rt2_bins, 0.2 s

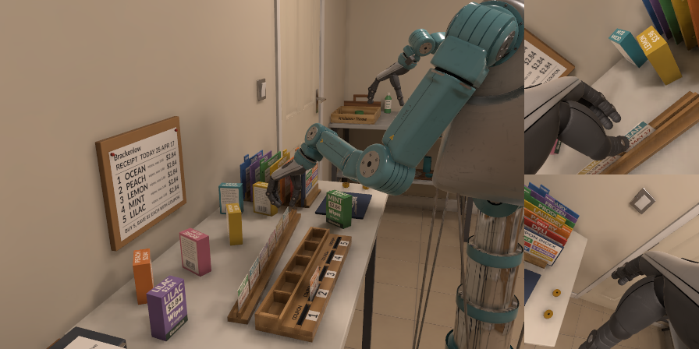R 458 -301 1176, 0 0 -100, 100 0 0, 96, tips 15 -12 123, 21 106 124, 4 106 125. L 510 205 946, 0 0 -100, -91 -42 0, 22, tips 15 -28 124, 21 -65 126, 4 -65 125. Base. Camera -215 1124 1406, 63 -71 -30, -76 -65 -3

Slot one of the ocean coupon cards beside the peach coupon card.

0 128 128 128 128 128 128 0 128 128 128 128 128 128 128 128 128 128 128 124 128 128 127 199 128 128 128 128 130 128 128 129 128 128 128 128
